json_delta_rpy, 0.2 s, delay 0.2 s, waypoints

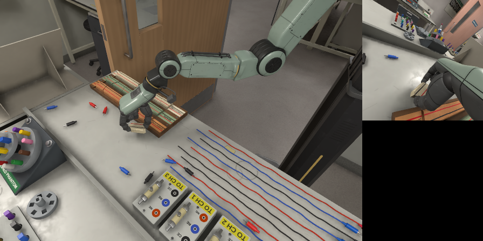R 535 454 47, 0 0 -100, 71 71 0, 25, tips 20 25 149, 20 87 150, 8 53 77, -13 51 69. Base. Camera 149 853 637, 32 -62 -72, -87 -49 3

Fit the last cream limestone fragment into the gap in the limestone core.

{"arm": {"position": {"x": -17.4, "y": 9.7, "z": 2.4}, "rotation": {"roll": 0.6, "pitch": 0.3, "yaw": 25.1}, "grip": 0.09, "thumb": {"thumb_x": 0.7, "thumb_y": 15.2, "thumb_z": -2.9}, "index": {"index_x": 1.9, "index_y": -15.5, "index_z": -3.1}, "middle": {"middle_x": 0.0, "middle_y": 0.4, "middle_z": -0.4}, "ring": {"ring_x": 0.0, "ring_y": 0.9, "ring_z": -1.6}}, "base": {"forward": -0.9, "left": 0.0, "turn_left": 0.0}}
